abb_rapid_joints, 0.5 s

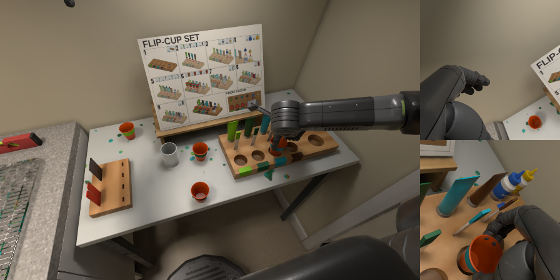R joints 91 67 -114 120 45 -87 120, 401 -378 95, -2 0 -100, 53 -85 -1, 45, tips 15 16 125, 24 76 126, 6 75 125, -10 43 55, -22 42 51. L joints 107 13 -56 61 57 -104 38, 582 91 513, 0 0 -100, -100 0 0, 96, tips 15 12 123, 21 -106 124, 4 -106 125, -13 -107 122, -28 -104 102. Torso joints 349. Base. Head -17 50. Camera 70 -25 616, 61 -19 -77, -29 -96 0
T_ROB_R: MoveAbsJ [90.8,66.6,-114.0,119.8,45.1,-87.3,120.0], vmax, fine, tool0;
T_ROB_R: g_MoveTo 44.7;
T_ROB_R: Set_thumb [14.6,15.6,124.6];
T_ROB_R: Set_index [24.2,75.6,125.7];
T_ROB_R: Set_middle [6.2,74.9,125.1];
T_ROB_R: Set_ring [-10.5,43.4,55.5];
T_ROB_R: Set_little [-22.2,42.2,50.5];
T_ROB_L: MoveAbsJ [106.9,12.6,-55.6,61.2,57.2,-104.0,38.3], vmax, fine, tool0;
T_ROB_L: g_MoveTo 96.0;
T_ROB_L: Set_thumb [15.1,12.0,123.1];
T_ROB_L: Set_index [21.1,-105.6,124.2];
T_ROB_L: Set_middle [4.0,-106.2,125.3];
T_ROB_L: Set_ring [-12.5,-106.9,121.5];
T_ROB_L: Set_little [-28.1,-104.4,102.2];
Set_torso [349.1];
Set_base [0.0,0.0,0.0];
Set_head [-17.1,49.9];

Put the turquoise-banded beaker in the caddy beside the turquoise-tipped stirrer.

T_ROB_R: MoveAbsJ [87.7,65.3,-115.2,117.8,42.5,-84.9,122.3], vmax, fine, tool0;
T_ROB_R: g_MoveTo 29.9;
T_ROB_R: Set_thumb [15.2,26.7,123.4];
T_ROB_R: Set_index [23.0,70.0,124.3];
T_ROB_R: Set_middle [6.2,70.5,124.1];
T_ROB_R: Set_ring [-10.7,43.7,55.3];
T_ROB_R: Set_little [-21.8,42.1,50.4];
T_ROB_L: MoveAbsJ [106.9,12.6,-55.6,61.3,57.2,-104.0,38.3], vmax, fine, tool0;
Set_head [-17.0,49.9];
